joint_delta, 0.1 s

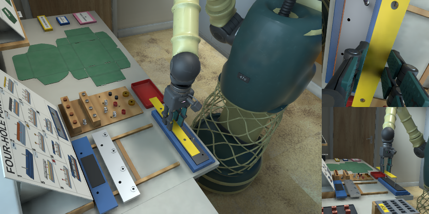R joints 147 10 33 111 -34 -49 -27, 651 -23 126, 1 0 -100, 97 -26 1, 31. Torso joints 442. Base. Camera 1132 301 756, -55 -45 -70, -70 71 11

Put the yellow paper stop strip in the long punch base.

R519496508535509512517490 B500500500
